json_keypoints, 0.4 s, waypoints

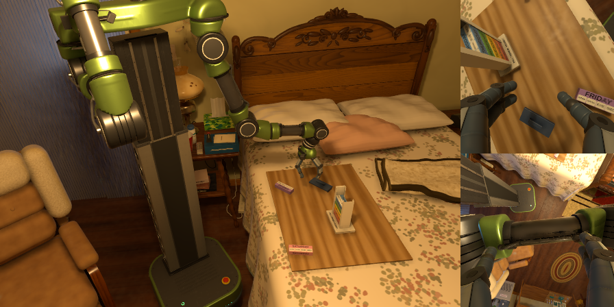R 259 -220 1621, 0 0 -100, 100 0 0, 126, tips 0 -75 146, 12 74 147, -12 74 147. L 282 586 904, 36 -9 -93, -82 -50 -28, 64, tips 0 41 145, 12 -40 147, -12 -40 147. Base. Camera 1205 -311 1881, -74 38 -55, 49 87 -7
{"right": {"points": [259.2, -219.5, 1741.5, 185.9, -219.6, 1621.6, 332.0, -219.6, 1621.3], "thumb": [0.0, -74.9, 145.6], "index": [11.5, 73.7, 146.7], "middle": [-11.5, 73.7, 146.7]}, "left": {"points": [238.2, 596.4, 1015.5, 247.6, 565.2, 892.6, 316.2, 607.1, 915.7], "thumb": [0.0, 41.0, 145.5], "index": [11.5, -39.9, 146.7], "middle": [-11.5, -39.8, 146.6]}, "base": [0.0, 0.0, 0.000]}

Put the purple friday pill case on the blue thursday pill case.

{"right": {"points": [259.2, -219.4, 1741.6, 185.9, -219.4, 1621.7, 332.0, -219.4, 1621.4], "thumb": [0.0, -74.8, 145.6], "index": [11.5, 73.6, 146.8], "middle": [-11.5, 73.6, 146.8]}, "left": {"points": [186.9, 557.3, 962.6, 197.7, 521.9, 841.0, 222.9, 601.6, 849.0], "thumb": [0.0, 41.2, 145.5], "index": [11.5, -40.2, 146.6]}, "base": [-0.1, 0.1, 0.000]}
